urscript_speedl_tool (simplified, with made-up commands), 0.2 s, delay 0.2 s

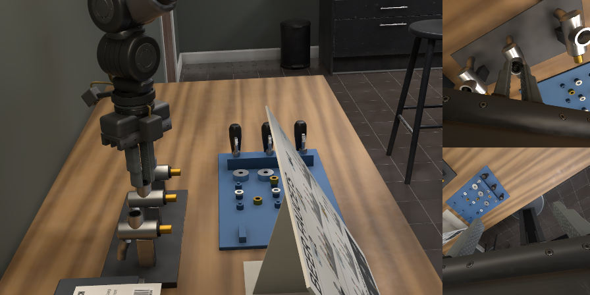R 98 41 1326, 0 100 0, 36 0 93, 110. L -153 436 891, 0 100 0, 65 0 76, 16. Camera 552, -2 40 92, 100 5 0

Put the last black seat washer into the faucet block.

right: speedl(in_tool([0.000, 0.000, 0.000, 0.00, 0.00, 0.00]), a=5)
right: rq_move(0)
left: speedl(in_tool([-0.002, 0.003, -0.016, 0.00, 0.00, 0.00]), a=5)
left: rq_move(195)
